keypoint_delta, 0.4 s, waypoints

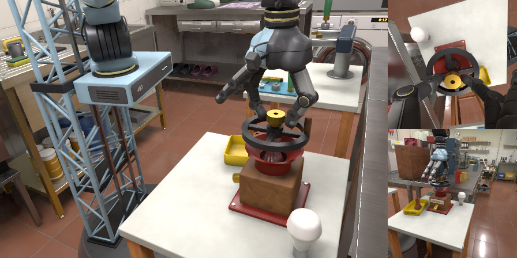R 147 286 541, 0 100 0, -71 1 71, 44, tips 0 -35 176, 30 125 156, 0 33 178, -30 125 157. Camera 1357, -4 50 87, 100 8 0

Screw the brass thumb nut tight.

R501500501496501503502501497t500502500i500500500m500498500r500500500
